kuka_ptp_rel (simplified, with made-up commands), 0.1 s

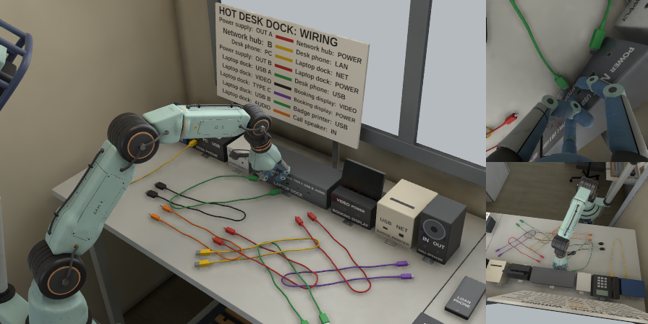R joints 18 26 71 10 58 -21, 622 -161 47, 24 1 -97, 97 0 24, 34, tips 0 28 102, 23 13 147, -13 16 139. Torso joints 41. Base. Camera -504 -1129 1179, 59 56 -58, 65 -75 -7

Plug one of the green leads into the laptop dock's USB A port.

GRIP(54.4)
SET_middle({middle_x -2.0, middle_y 1.4, middle_z 0.5})
